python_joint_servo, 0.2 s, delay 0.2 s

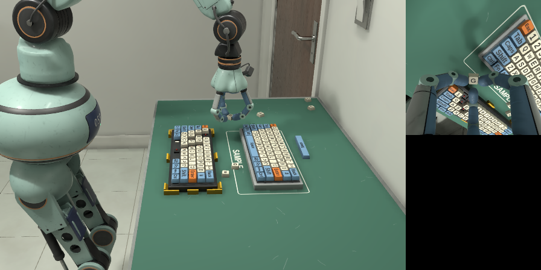R joints 13 37 104 3 35 57, 485 -115 61, 1 1 -100, 29 -96 -1, 19, tips 0 -18 132, 15 9 132, -14 8 132. Torso joints 318. Base. Camera 380 -1203 540, 3 90 -43, 100 -3 0
arm.servo_j([0.235, 0.644, 1.810, 0.052, 0.611, 0.995])
arm.gripper.move(0.019)
arm.move_thumb(0.000, -0.018, 0.132)
arm.move_index(0.015, 0.009, 0.132)
arm.move_middle(-0.014, 0.008, 0.132)
torso.move(0.318)
base.move(0.000, 0.000, 0.000)

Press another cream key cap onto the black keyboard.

arm.servo_j([0.445, 0.577, 1.988, 0.082, 0.513, 1.356])
arm.gripper.move(0.018)
arm.move_thumb(0.000, -0.017, 0.133)
arm.move_index(0.015, 0.008, 0.132)
